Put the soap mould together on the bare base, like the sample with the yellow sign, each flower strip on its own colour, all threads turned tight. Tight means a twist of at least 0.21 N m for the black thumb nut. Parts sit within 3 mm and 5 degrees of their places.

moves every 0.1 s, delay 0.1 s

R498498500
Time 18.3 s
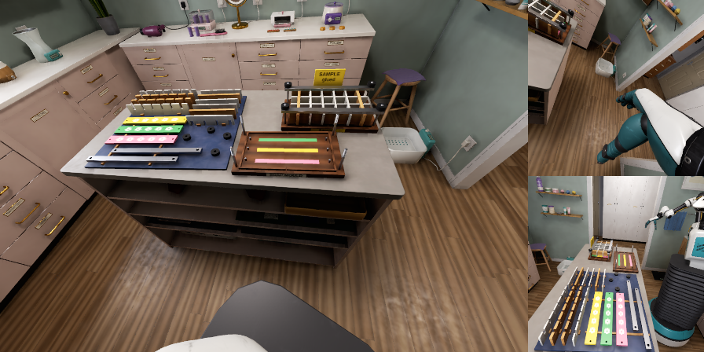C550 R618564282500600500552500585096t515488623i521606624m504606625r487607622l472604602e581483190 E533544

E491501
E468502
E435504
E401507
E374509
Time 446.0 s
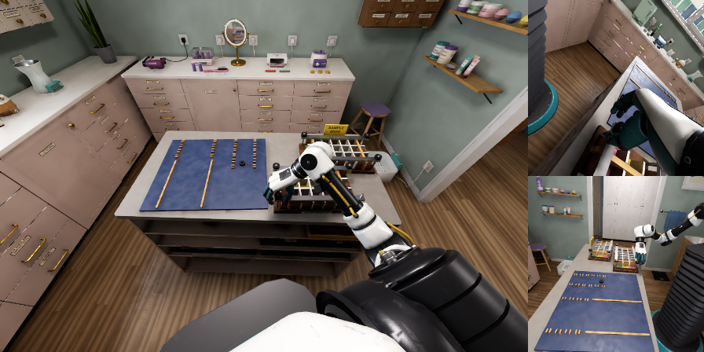C548 R514643349498600501401498489034t516523625i524571625m506571625r490540566l478539560e580614290 E474548

R493499522
R494499526
R499499527m499494499
R501499524m499495499
R488499512i499495499m500499500
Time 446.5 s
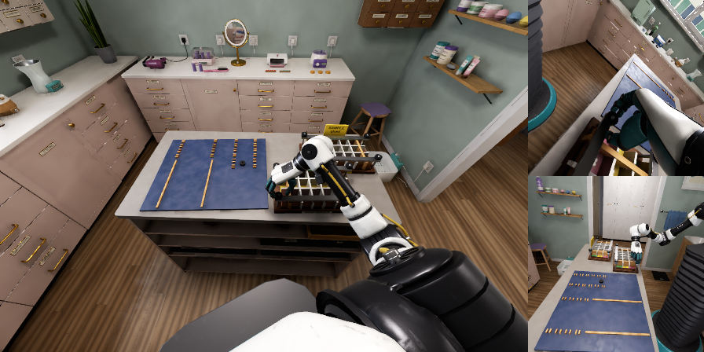C548 R513643359497600500401497489036t515523625i525576626m506571625r490540566l478539560e570616297 E474548

R474498497i499494499
R479498483i500498500
R497497476m500501500
R504499472i500501500
R500499472t504501500
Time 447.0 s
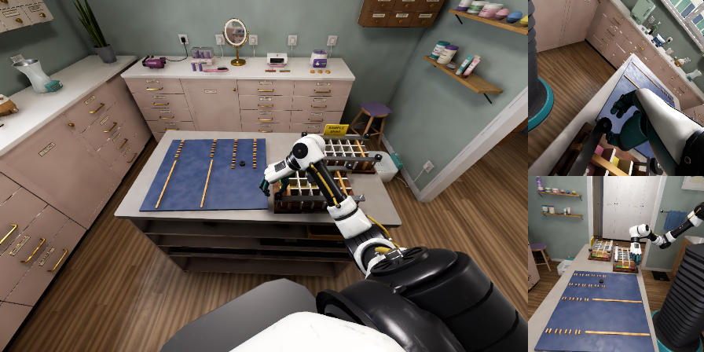C548 R509643355498600501401498489036t511520625i524571625m506571625r490540566l478539560e569619292 E474548

R502499481t505504500
R509498494t505506499
R510498509t501502499
R504499518t499500500
R499499516
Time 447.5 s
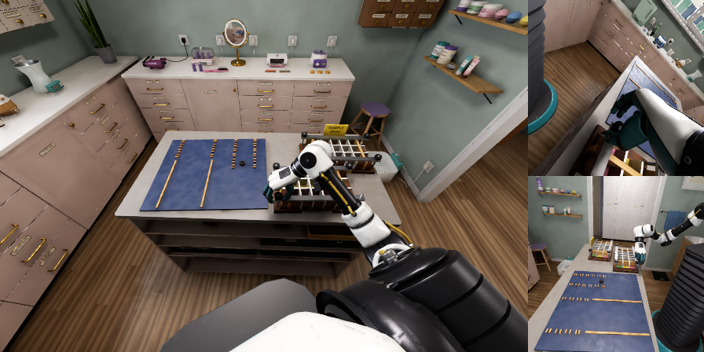C548 R511643352498600500401498489033t516523624i524571625m506571625r490540566l478539560e572617292 E474548

hold
hold
hold
hold
hold
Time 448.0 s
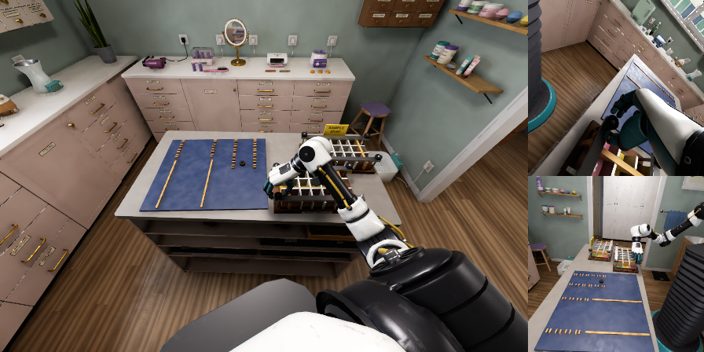C548 R511643355498600500401498489034t515522624i524571625m506571625r490540566l478539560e571617293 E474548

R500500490
R502500482
R509500480
R514499487
R508499500
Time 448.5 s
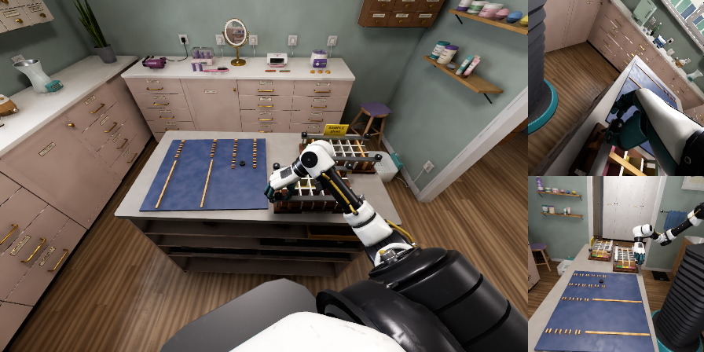C548 R513644350498600500401498489034t515522624i524571625m506571625r490540566l478539560e580614290 E474548

R497499513
R491499521
R493499526m499496499
R499499526m499494499
R501499523
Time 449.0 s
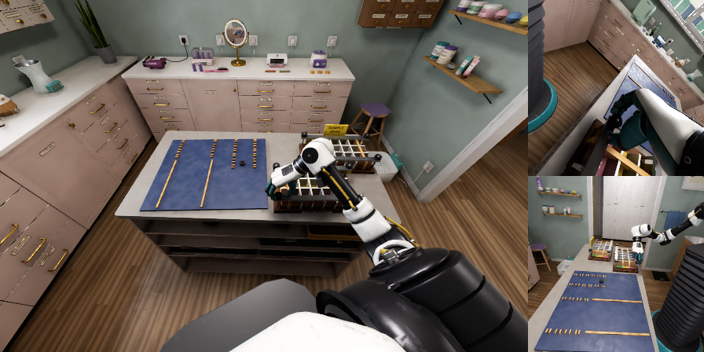C548 R513644357498600500401498488036t515522624i524574625m506572625r490540566l478539560e571616295 E474548

R488498511i499496500m500499500
R474498497i499494500m500501500
R480498483i500498500
R497498476
R505498472i500501500
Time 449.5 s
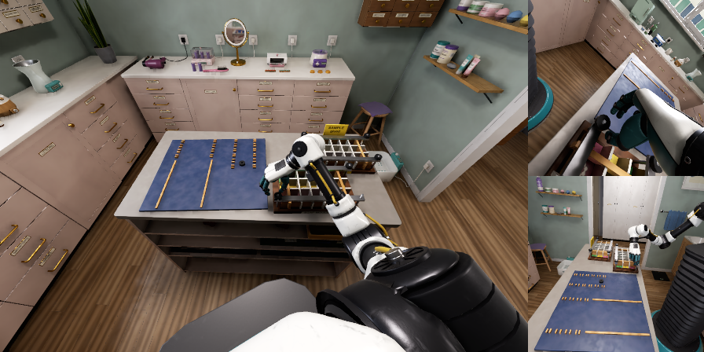C548 R507644358498600500401498489034t513522624i524570625m506571625r490540566l478539560e565619294 E474548

R500498471t504502500
R502498480t505504500
R508498494t505506499
R509499509t501502500
R504500517t499500500
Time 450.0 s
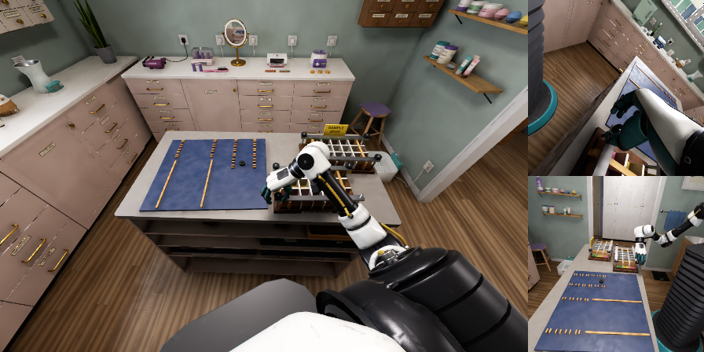C548 R511643350498600501401498489033t516523624i524571626m506571625r490540566l478539560e573617291 E474548

R499499515
hold
hold
hold
hold
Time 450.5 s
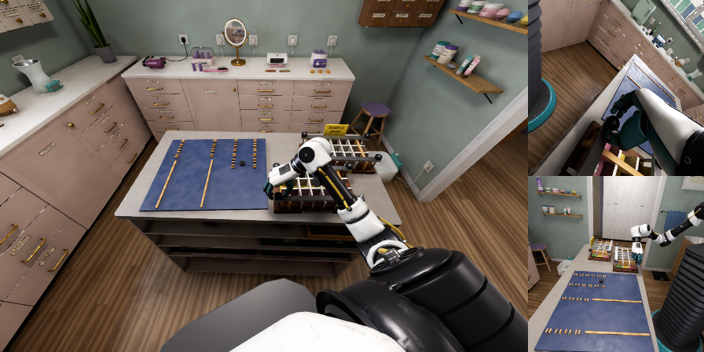C548 R511644355498600500401498489033t515523624i523571626m506571625r490540566l478539560e571618293 E474548

hold
hold
R499489500t500498500i500502500m500502500
R499479499
R499473499t500498500
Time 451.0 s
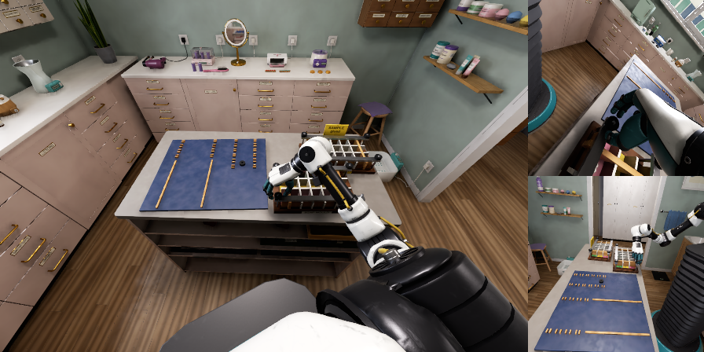C548 R511640355498600500401498489036t515521624i524573626m506572625r490540566l478539560e572616294 E474548

R499476499m500501500
R499484500
R499492499
hold
hold
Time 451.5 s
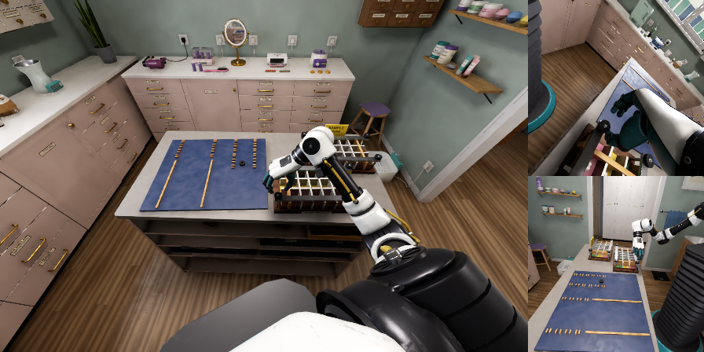C548 R511634354498600500401498489038t515521624i524573626m506573625r490540566l478539560e573614296 E474548

hold
B503501496
B512503486
B524505474
B531506465
B531506465
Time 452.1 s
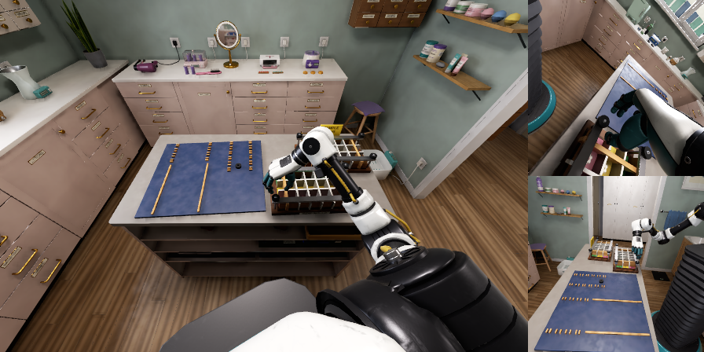C548 R510634355498600501401498489038t515521624i524573626m506573625r490540566l478539560e572614298 E474548

B524505473
hold
hold
hold
hold
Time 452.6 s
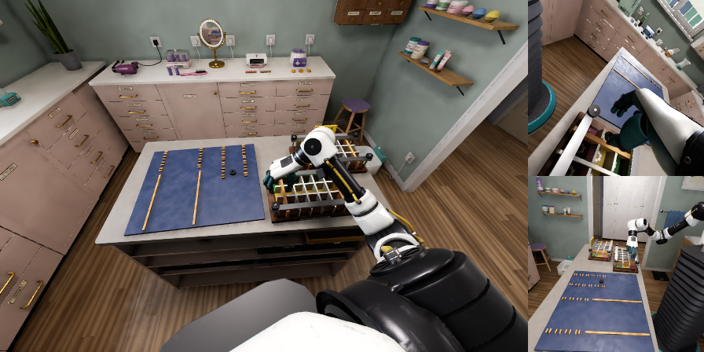C548 R512634354498600500401498489038t515521624i524573626m506573625r490540566l478539560e575613296 E474548

hold
hold
hold
hold
hold
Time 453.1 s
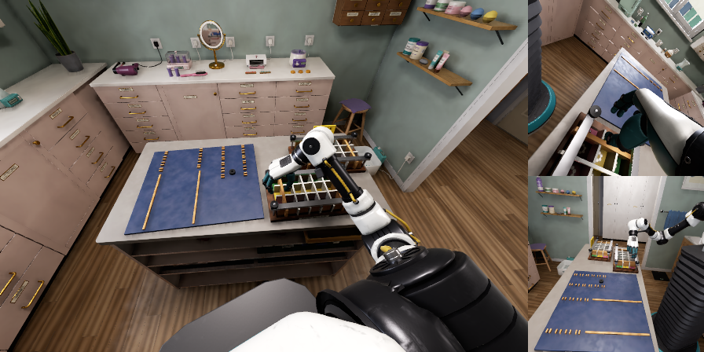C548 R511634354498600500401498489038t515521624i524573626m506573625r490540566l478539560e574614296 E474548

hold
hold
hold
R493499504500503500500t500496500i500504500m500504500
R487499510500506500500
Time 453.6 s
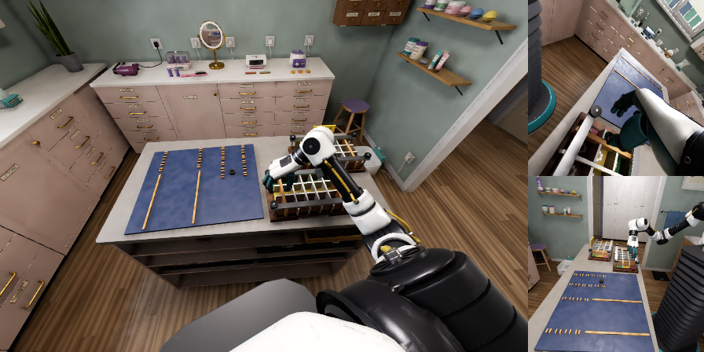C548 R510634355498600500401498490039t515520624i524574626m506574625r490540566l478539560e573614297 E474548

R479499518500510500500
R474499524500513500500
R467499530500517500500
R462499534501520500500
R458499537501522500500
